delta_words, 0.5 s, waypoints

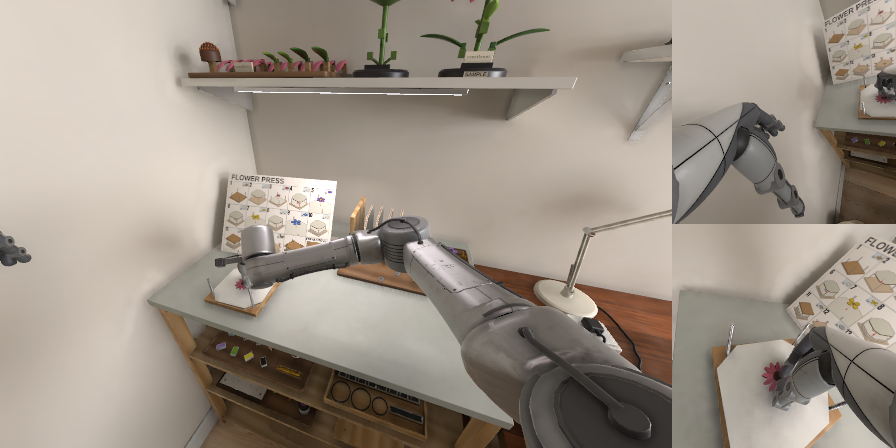R -275 528 544, -13 99 -7, -45 0 89, 0, tips 18 40 122, 20 58 124, 7 47 80, -11 44 71. L -512 253 263, 0 100 0, 45 0 -89, 104, tips 9 10 133, 25 -112 135, 6 -113 135, -11 -113 131. Base. Head -27 30. Camera 558, 0 51 86, 100 0 0

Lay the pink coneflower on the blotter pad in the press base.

R up 7 open 17t497486500i497517499m500500500r500500500 L right 0 tipaway 0 B500500500
